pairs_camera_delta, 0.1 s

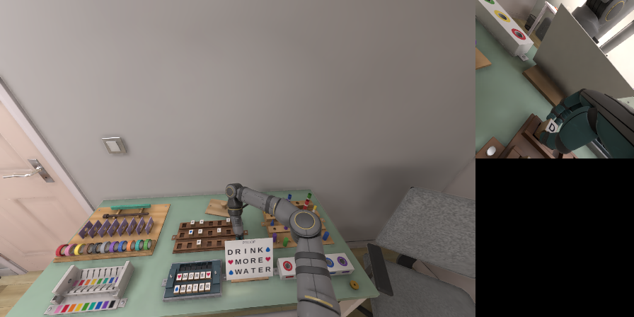R 5 356 707, 0 85 53, 7 53 -84, 17, tips 13 25 104, 18 54 105, 4 54 105. Base. Camera 723, 0 -85 -53

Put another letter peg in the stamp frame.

position x=-6 y=-22 z=-16 rotation rx=+0.0 ry=+6.2 rz=+3.9 grip=-15 thumb thumb_x=+2 thumb_y=+18 thumb_z=-6 index index_x=-1 index_y=-11 index_z=-4 middle middle_x=+0 middle_y=-6 middle_z=-2 | base forward=+0 left=+0 turn_left=+0.0
